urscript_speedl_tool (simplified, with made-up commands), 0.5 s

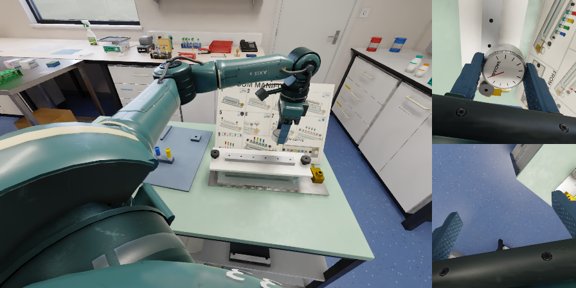R 356 72 71, 0 100 0, -68 0 74, 110. L 201 334 443, -1 100 -1, 20 1 98, 48. Base. Head 47 40. Camera 515, 0 64 77, 100 0 0

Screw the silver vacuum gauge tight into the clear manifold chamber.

right: speedl(in_tool([0.000, 0.000, 0.000, 0.00, 0.00, 0.00]), a=5)
right: rq_move(0)
left: speedl(in_tool([-0.266, -0.016, 0.027, 0.00, -0.02, -0.36]), a=5)
left: rq_move(166)
set_base([0.000, 0.000, 0.000])
set_head([0.00, 0.00])
